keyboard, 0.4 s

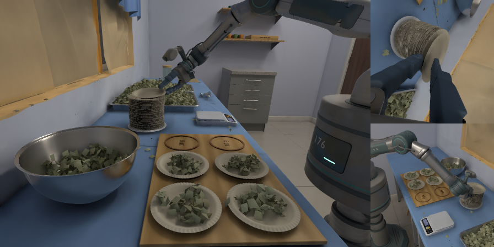R -103 164 953, -69 57 -45, -47 -82 -32, 22. Base. Camera 342, 1 33 94, 100 -3 0

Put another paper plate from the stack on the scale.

> a5 r7 s4
